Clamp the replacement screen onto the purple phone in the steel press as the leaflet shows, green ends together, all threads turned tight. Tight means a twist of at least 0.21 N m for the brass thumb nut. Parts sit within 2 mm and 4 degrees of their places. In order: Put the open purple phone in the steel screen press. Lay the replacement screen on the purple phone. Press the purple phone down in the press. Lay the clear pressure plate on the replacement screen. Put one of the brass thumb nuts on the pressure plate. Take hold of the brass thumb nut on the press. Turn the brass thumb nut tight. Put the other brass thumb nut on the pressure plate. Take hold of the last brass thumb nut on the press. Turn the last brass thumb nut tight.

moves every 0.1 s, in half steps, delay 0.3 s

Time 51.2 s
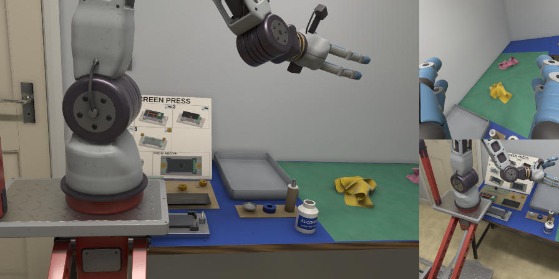C518 R570510463574508567562528427126t518426647i518574647m482574647r482426647e459435423

hold
B500503500
B500510500
B500521500
B500532500
B500542499
B500550499
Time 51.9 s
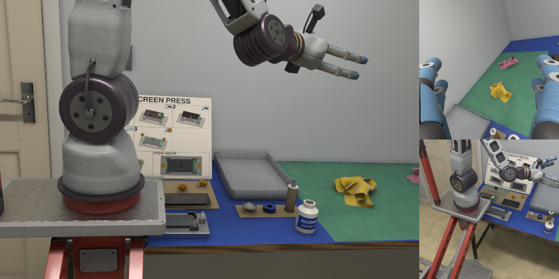C518 R566510462574508567562528427126t518426647i518574647m482574647r482426647e455435423

B500557499
B500563500
B500567500
B500569500
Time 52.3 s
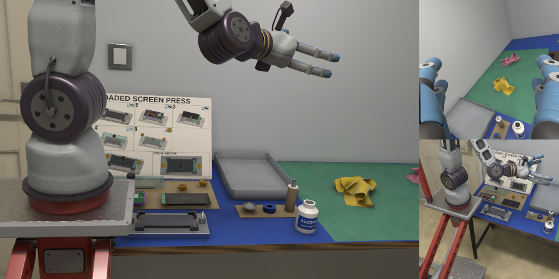C518 R546510459574508566562528427126t518426647i518574647m482574647r482426647e435435420

B500569499
B500568499
B500565499
B500560500
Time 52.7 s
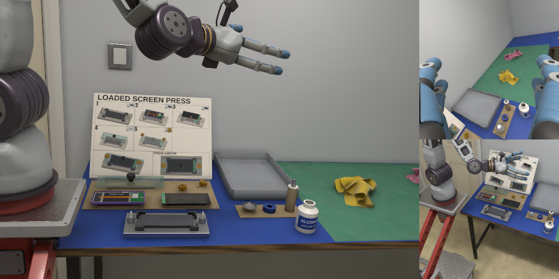C518 R517510454574508566562528427126t518426647i518574647m482574647r482426647e407435415

B500554500
B500547499
B500538499
B500528500
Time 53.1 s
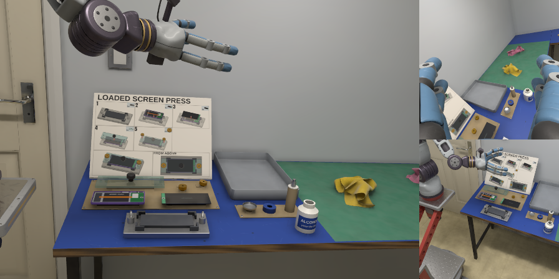C518 R494510451575508566562528427126t518426647i518574647m482574647r482426647e386435412

B500517500
B500507500
hold
hold
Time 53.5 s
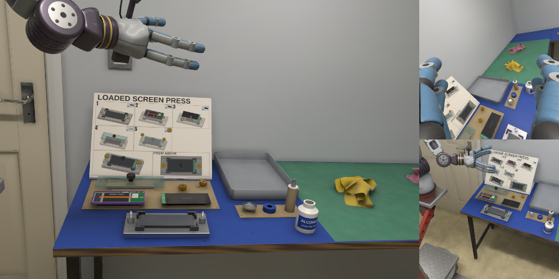C518 R479510448575508566562528427126t518426647i518574647m482574647r482426647e368435409

R494516508498498513500t500503500i500497500m500497500r500503500 B500501500
R487536518497498528500t500507500i500493500m500493500r500507500
R475562532493496545500t500510500i500490500m500490500r500510500
R469584543489498561500t500511500i500490500m500490500r500510500
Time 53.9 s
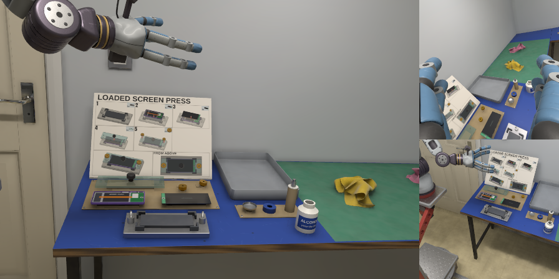C518 R479512449574511566561530427126t518427647i518573647m482573647r482427647e368435409

R464598549482504568500t500509500i500490500m500490500r500510500
R461604552475508563500t500507500i500490500m500490500r500510500
R461606554469512555500t500505500i500489500m500489500r500511500
R464602552465516545500t500505500i500496500m500496500r500504500
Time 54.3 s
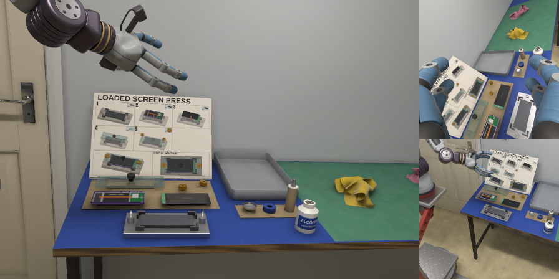C518 R472529457563544564546546424105t518440647i518561647m482561647r482439647e365435410

R471580542470514529500t500506500i500496500m500496500r500504500
R480558531478510515500t500499500i500495500m500495500r500505500
R481548524483508508500t500511500i500476498m500476498r500524498
R481550524483508508500t500499500i500499500m500499500r500501500
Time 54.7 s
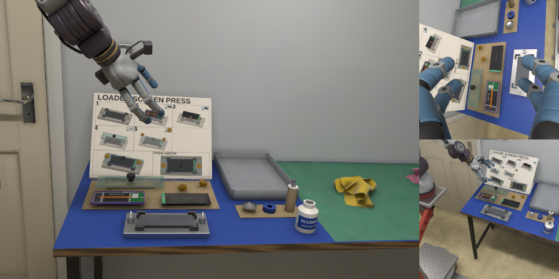C518 R464550467549574545524538411090t518447647i518552647m482552647r482448647e372436415

R480556525480508508500t500502500
R472578538473512504500t500500499i500509500m500509500r500491500
R464598549465512498500t500501499i500505499m500505499r500495499
R464602554468510487500
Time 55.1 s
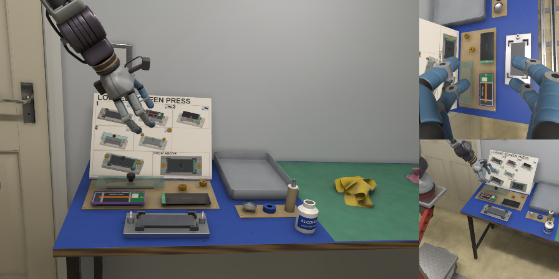C518 R461559472547581534517529406075t518451647i518541647m482541647r482459647e376437419

R465594547474508481500t500499500i500502500m500502500r500498500
R462596547482502476500
R459606550488498470500
R459608550496494467500
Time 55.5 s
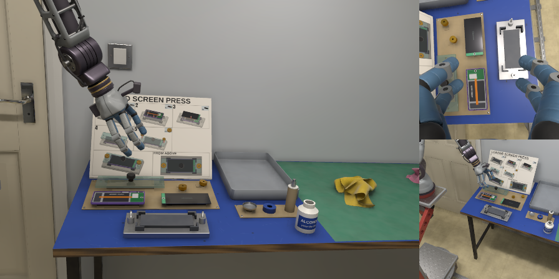C518 R453582482554583509509504401083t518451646i518549646m482549646r482451646e389446444

R464600543505492470500
R474582531509492480500
R484560518506494489500
R493534507
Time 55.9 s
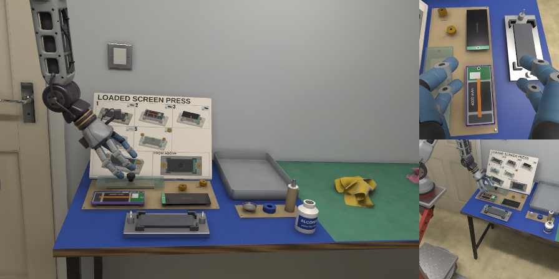C518 R445603492571570507513498401084t518450646i518550647m482550647r482450647e394466475

hold
R500502500
hold
hold
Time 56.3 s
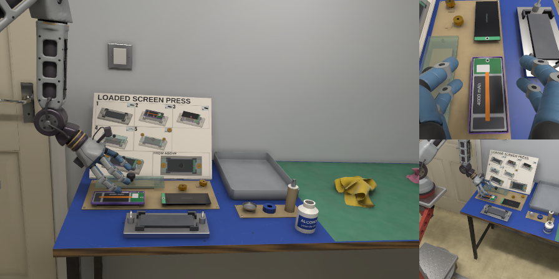C518 R443612495574566511515500401084t518450646i518550647m482550647r482450647e395476485

R500510500
R500526503
R498538504
R497544503
R497540503
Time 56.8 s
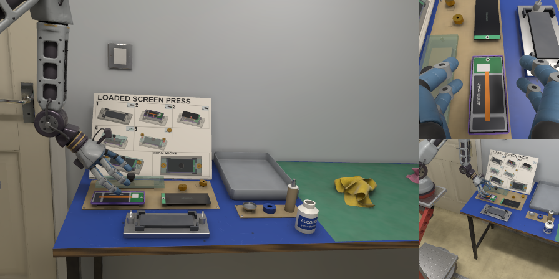C518 R443615495574566511515500401084t518450646i518550647m482550647r482450647e396478487

R499534501
R500520500
hold
hold
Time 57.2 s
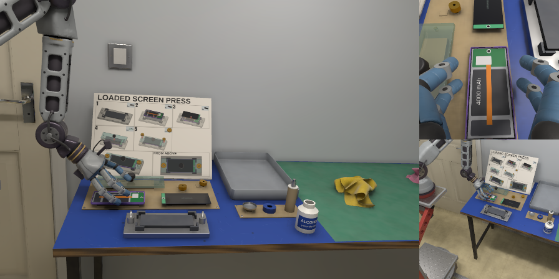C518 R442623496574566511515500401084t518450646i518550647m482550647r482450647e398487492

hold
R499502499t500503500i500498500m500498500r500502500
Rt500507500i500494500m500494500r500506500
R497502500t500510500i500491500m500491500r500509500
Rt500510500i500489500m500489500r500511500
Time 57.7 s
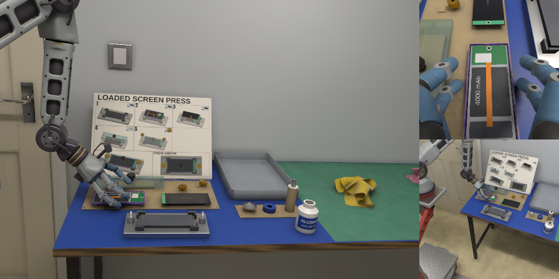C518 R442624495574566511515500401083t518451646i518550647m482550647r482450647e398488493

Rt500501500i500494500m500494500r500506500
Rt500513498i500477496m500476496r500524496
Rt500525494i500461488m500458488r500542488
Rt500531491i500457483m500451482r500549482
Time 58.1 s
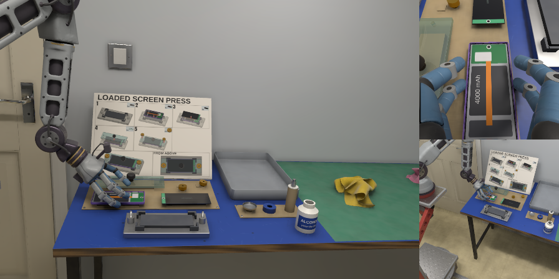C518 R442624495574566511515500401063t518461647i518540647m482543647r482458647e398488493

Rt500491502i500515503m500495500r500504500
R500496500t500480505i500530509r500505500
R500478500m500494500
R503458497m500492500r500508500
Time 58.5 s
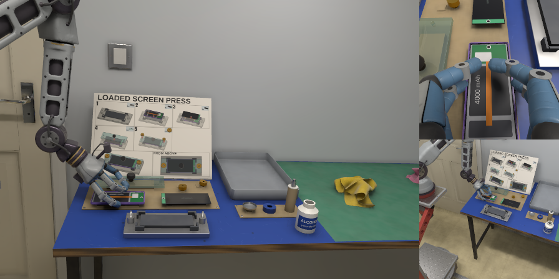C518 R442624495574566511515500401004t518484641i518504637m482541646r482459646e398488493

R516442482
R532442467m500490499r500510499
R553460446501502501500m500489499r500511499
R569484431m500488499r500512499
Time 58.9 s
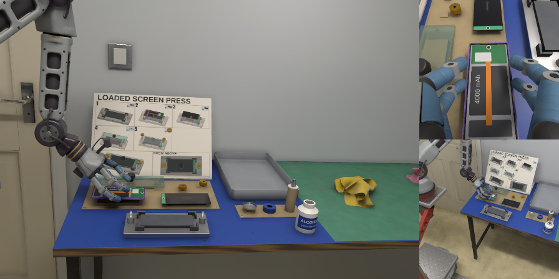C518 R443617494574566511515500401057t518463646i518536647m482542647r482458647e398481488

R579496421500502500500m500488499r500513499
R577500421m500487499
R572502425501502499500m500486498r500514498
R565502432m500485498r500515498
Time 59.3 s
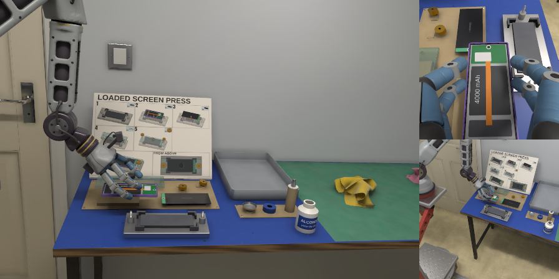C518 R457612481574567511514500401058t518463646i518537647m482542647r482458647e411475474

R549504450500502500500m500484498r500516498
R530506468r500517498
R514506486m500483498r500518498
Rm500482497r500518497
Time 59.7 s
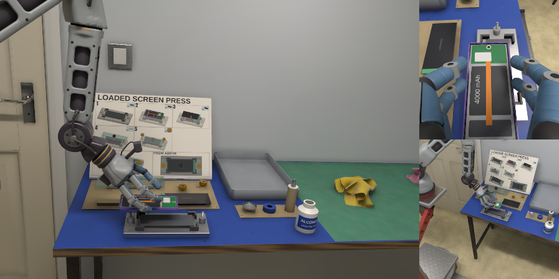C518 R471612466574566510513501401058t518463646i518537647m482541647r482458647e425476460

Rm500481497r500519497
Rm500480497r500520497
R503500500m500479497r500521497
R521500502
R538502505m500478496r500522496
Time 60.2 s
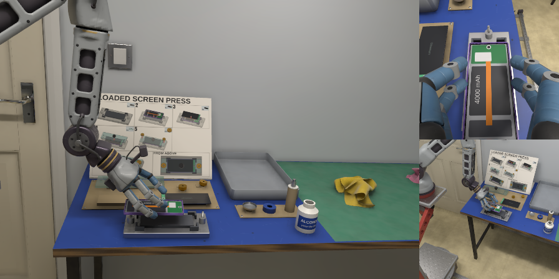C518 R473613465574566510513500401058t518463646i518537647m482541647r482459647e427477459

R541516505m500477496r500523496
R534530504m500476496r500524496
R518534502r500524495
R506528500m500475495r500525495
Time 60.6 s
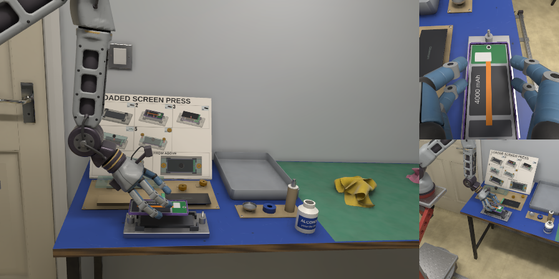C518 R478613465574566510513500401058t518463646i518537647m482541647r482459647e429478457

R500522500m500474495r500526495
R499516499m500473495r500526495
R499508501r500527495
Rm500472494r500528494
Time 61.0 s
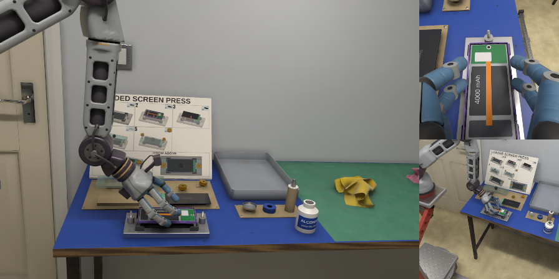C518 R482620466574566510513500401058t518463646i518537647m482541647r482459647e434485458

Rm500471494
Rm500470494r500529494
Rt500497500i500503500m500473494r500527494
R500500500t500493500i500507500m500476495r500523495
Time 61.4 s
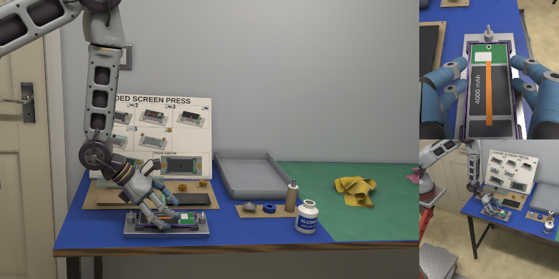C518 R481622466574566510513500401058t518463646i518537647m482541647r482459647e434486459

R500498500t500490500i500510500m500480497r500519497
Rt500489500i500511500m500485498r500514498
Rt500489500i500512500m500490500r500509500
Rt500489500i500512500m500496501r500503501
Rt500492500i500509500m500500501r500499501
Rm500502501r500497501
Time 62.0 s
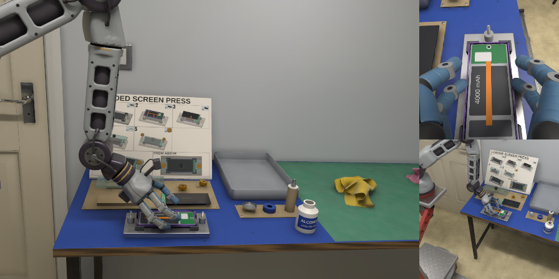C518 R481621466574566510513500401080t518452647i518547647m482541647r482459647e434485459

Rm500505501r500494501
Rm500508500r500492500
Rm500511499r500489499
Rm500511499r500490499
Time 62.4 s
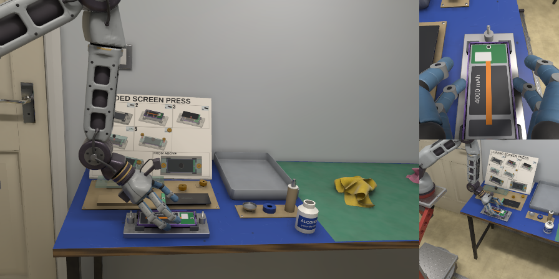C518 R481621466574566510513500401099t518442647i518557647m482544648r482456648e434485459

Rm500508499r500493499
Rr500496499
Rt500505500i500499500m500501499r500499499
R500484500t500509500i500496500m500497500r500503500
